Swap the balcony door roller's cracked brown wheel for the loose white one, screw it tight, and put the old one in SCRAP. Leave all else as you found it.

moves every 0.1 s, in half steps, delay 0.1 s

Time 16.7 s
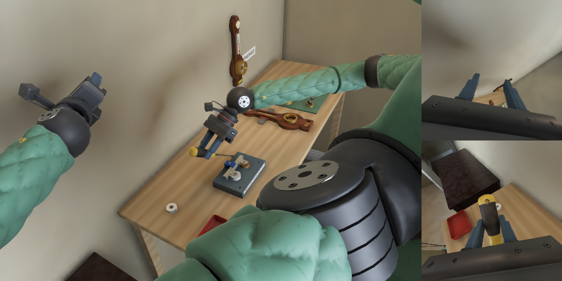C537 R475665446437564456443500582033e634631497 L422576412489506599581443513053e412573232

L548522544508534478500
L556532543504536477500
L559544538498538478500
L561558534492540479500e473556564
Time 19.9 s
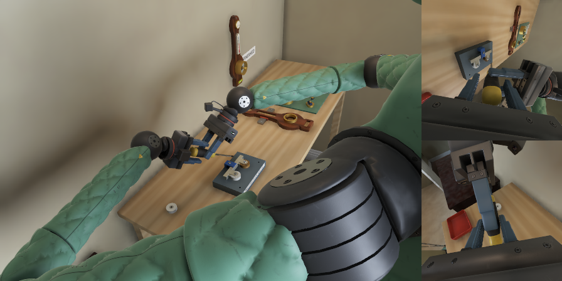C537 R475665446437564456443500582033e634631497 L479665449567558547547418533053e400628304

L508504501500500500460
L502500500500500500470
R502500498500500502519
hold
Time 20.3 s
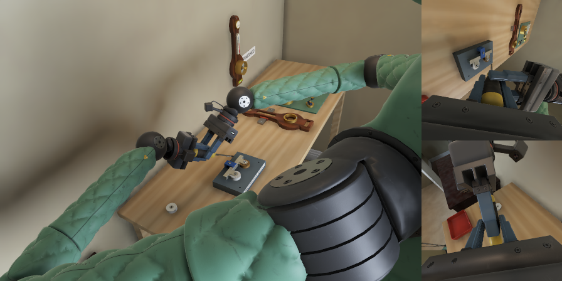C537 R475665446437564456443500582033e634631497 L480666449567558546548419533029e400628305

hold
hold
R504500501
R511494504
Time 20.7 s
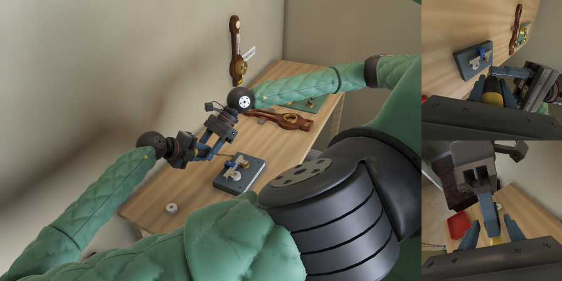C537 R475665446436563456443500582052e634631497 L480666449567558546548419533029e400628305

R520484511
R530472519
R541466525
R563476536502504498500
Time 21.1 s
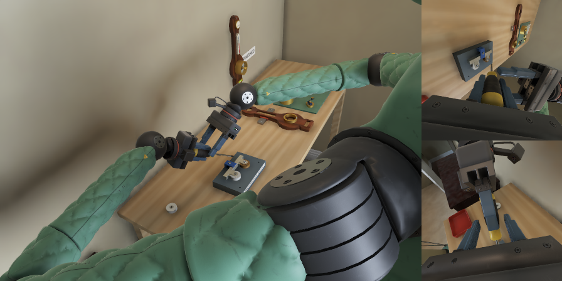C537 R479662449436563456443500582052e638629497 L480666449567558546548419533029e400628305

R581492547503510495500
R592516551503514493500e590478492
R594536549503516493500e591478488 L504500499502500502500
R589544545503518493500 L507498503508510511500
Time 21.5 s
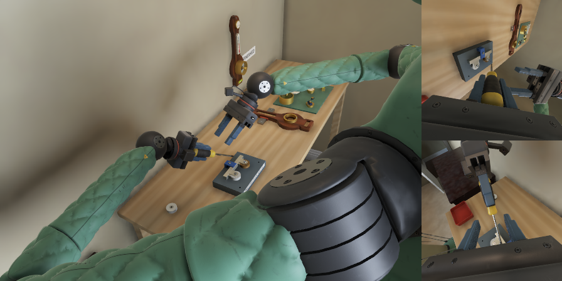C537 R495660458436566461448500586052e656624497 L480666449567558546548419533029e400628305

R589544545503518493500 L511494506516522524500
R591546547503518491500 L518490511525536540500
R591548545505516491478 L525486514534548553500
R583560542505516493500 L529484517536558557500e497480574
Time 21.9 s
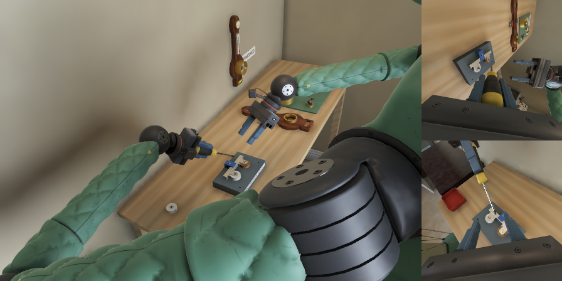C537 R515669469435570471461501592052e676620491 L482665451563564544565426514029e400627310

R569572537503516493500 L531486517536564557500e497474578
R536584520501510496500 L530486519534570557500
R501586506502506498500e481532497 L530486519530572556500
R485570496502502498500e468532504 L530490519525574552500
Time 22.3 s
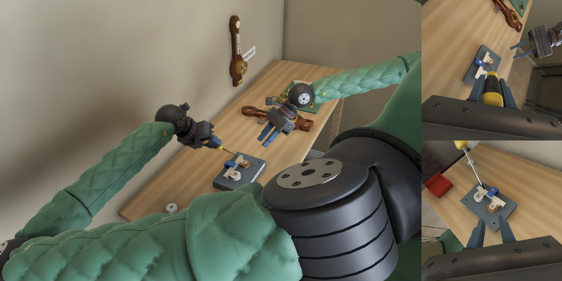C537 R529684476435573480470500595030e688621486 L488661455551578536584463460029e399622325

R487546494e472522505 L530490521523576549500
R493522495 L532492519520578545500
R499506496 L536492518518580544500
L536492520513584542500
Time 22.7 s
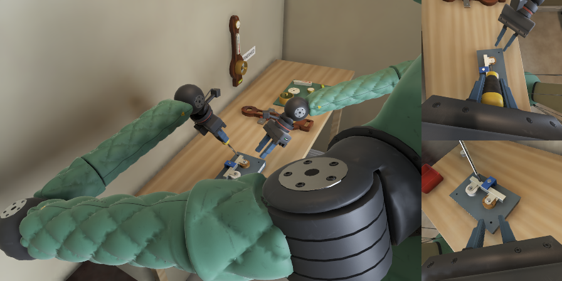C537 R526696476436574480471500596030e684625486 L496659461535591524547505412029e402614349

L534494522511586541500
L534498522507588537500e534454600
L534500520502588536500
L534500520500588533500
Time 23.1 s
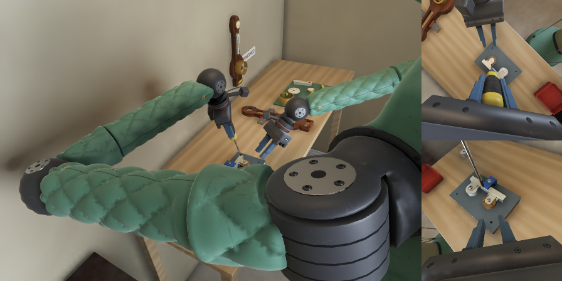C537 R526695476436574481471500596030e684625486 L503659465521597514488517402029e407607364

L534502520495586529500
L529508517492576524500
L525514514493564517500
L514522508495538509500
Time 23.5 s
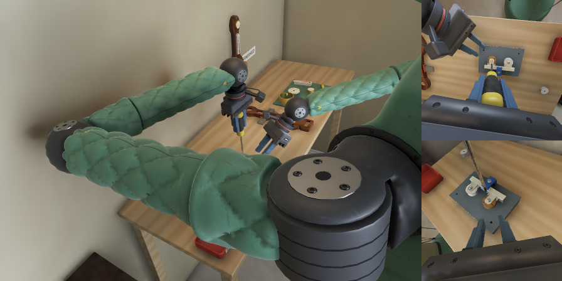C537 R526695476436574481471500596030e684625486 L510659470504600503429504430029e416598383

L504528499499516504500
L500520498
hold
hold
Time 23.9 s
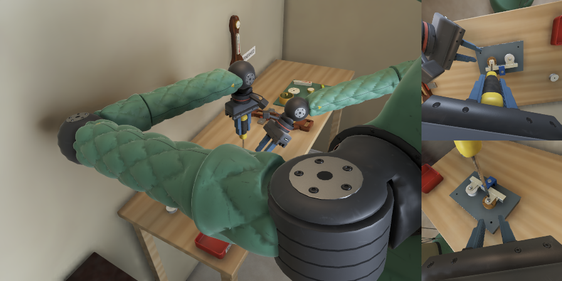C537 R526695476436574481471500596030e684625486 L512664472499600500417500444029e419598387

L501500496
hold
hold
R497500496 L497500496
